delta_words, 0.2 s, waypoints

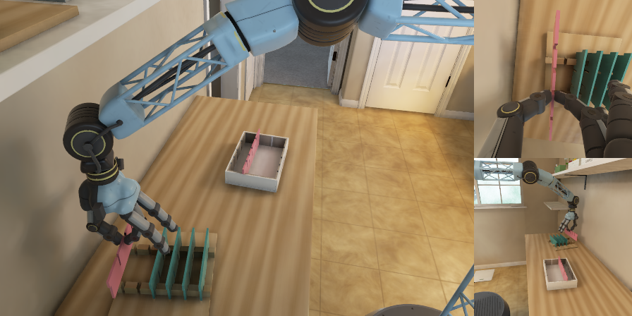R -245 623 538, 4 100 -1, 100 -4 -2, 0, tips 0 -12 174, 30 107 171, 0 10 177, -30 98 175. Base. Camera 757, 1 60 80, 100 -2 0

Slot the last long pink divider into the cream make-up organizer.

R right 25 up 24 away 31 ccw 11 tipright 1t500516492i500495503m500475486r500497501 B500500500
